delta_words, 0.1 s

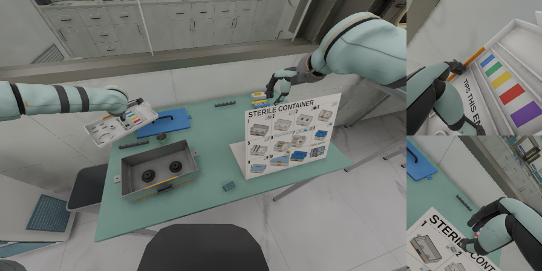R 222 262 359, 0 100 0, -26 0 97, 23, tips 13 21 105, 18 57 106, 4 57 106. L -361 452 440, 0 100 0, 79 0 -61, 81, tips 0 21 94, 17 -110 89, 3 -111 91. Base. Head 0 44. Camera 582, 0 78 62, 100 0 0

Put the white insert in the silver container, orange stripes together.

R right 0 close 1t500500500i500500500 L right 3 cw 1t512529467i504485485m498479482 B500500500
